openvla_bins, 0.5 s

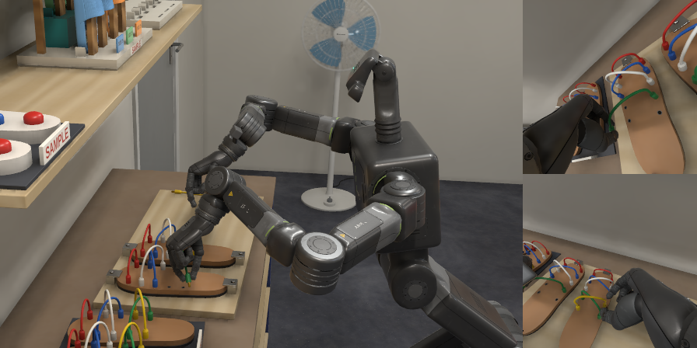R -151 71 1871, -7 99 -11, -99 -6 8, 9, tips 15 30 124, 15 64 126, 6 43 74, -10 40 66, -21 39 60. L -165 226 1669, 10 98 19, 97 -14 22, 0, tips 15 -36 124, 16 -58 125, 7 -45 63, -10 -42 56, -22 -42 51. Base. Camera 911, 3 -93 -37

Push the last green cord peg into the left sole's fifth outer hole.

124 144 87 128 128 128 24 128 128 128 128 128 128 128 128 128 128 128 128 128 128 128 124 124 133 191 139 149 0 128 128 128 128 128 128 128 128 128 128 128 128 128 128 128 128 128 128
